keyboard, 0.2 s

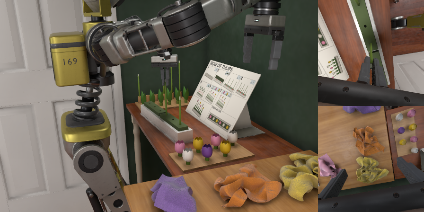R 265 154 837, -8 100 -3, -29 0 96, 110. L 15 324 1343, 0 100 1, -99 0 12, 7. Base. Camera 546, -1 31 95, 100 4 0

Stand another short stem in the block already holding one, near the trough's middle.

L> f10 x7
